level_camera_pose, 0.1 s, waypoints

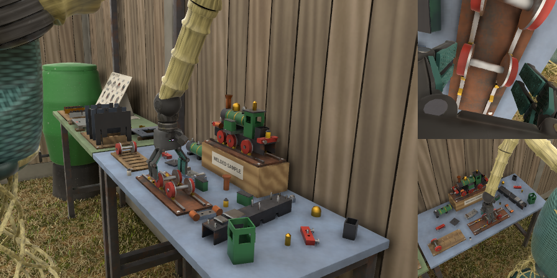R -127 421 1143, 0 100 0, -86 0 -51, 92. Base. Camera 484, 0 26 97, 100 -2 0
R468605536500600500414500449092 B500500500

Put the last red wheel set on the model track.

R467599538500600500414500450092
